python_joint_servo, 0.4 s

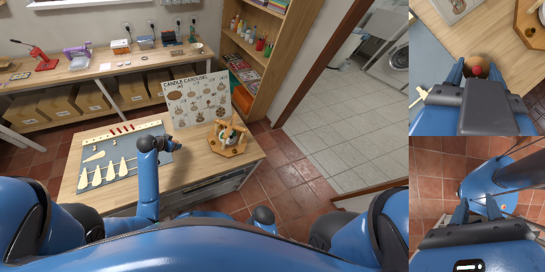R joints 1 -46 132 0 -106 -40, 83 -216 697, -34 1 -94, -58 79 22, 40. L joints 3 -2 131 16 -97 -23, 491 175 872, 52 -24 -82, -45 -89 -2, 57. Torso joints 582. Base. Camera 103 2 1498, 58 2 -82, 3 -100 0
right.servo_j([0.024, -0.802, 2.298, -0.001, -1.843, -0.690])
right.gripper.move(0.040)
left.servo_j([0.045, -0.033, 2.288, 0.271, -1.692, -0.409])
left.gripper.move(0.057)
torso.move(0.582)
base.move(0.000, 0.000, 0.000)

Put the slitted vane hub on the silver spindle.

right.servo_j([0.026, -0.802, 2.298, -0.001, -1.843, -0.692])
left.servo_j([-0.212, 0.117, 2.270, 0.140, -1.772, -0.199])
left.gripper.move(0.047)
